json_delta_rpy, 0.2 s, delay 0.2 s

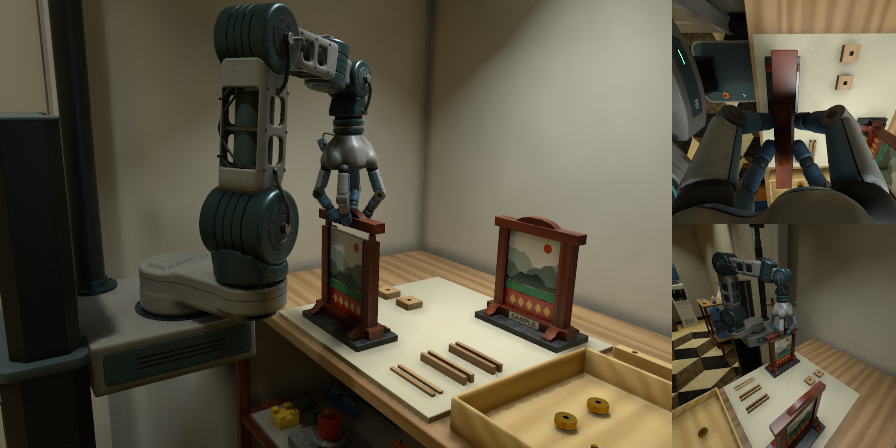R 398 -7 252, 2 -2 -100, 70 -71 3, 36, tips 0 -27 156, 28 0 156, 0 28 156, -27 0 156. Camera -208 -904 482, 53 82 -22, 84 -54 1

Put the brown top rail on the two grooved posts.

{"arm": {"position": {"x": -0.2, "y": -0.1, "z": -5.3}, "grip": 0.13}}
